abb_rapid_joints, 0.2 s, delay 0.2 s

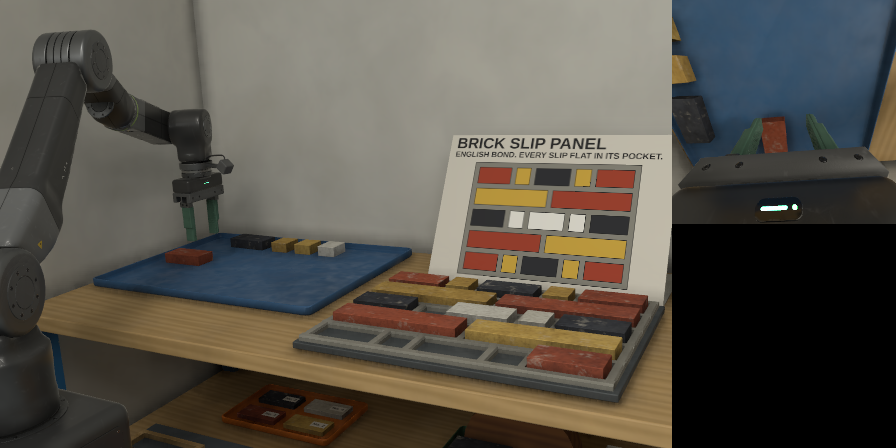R joints -20 54 52 0 74 -69, 695 166 85, 0 0 -100, -100 1 0, 62. Torso joints 429. Base. Camera -540 -918 440, 83 51 -22, 51 -86 -6
MoveAbsJ [-20.3,53.8,51.6,0.1,74.4,-69.4], vmax, fine, tool0;
g_MoveTo 62.3;
Set_torso [429.1];
Set_base [0.0,0.0,0.0];

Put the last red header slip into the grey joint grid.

MoveAbsJ [-24.7,60.5,41.0,0.2,78.3,-65.1], vmax, fine, tool0;
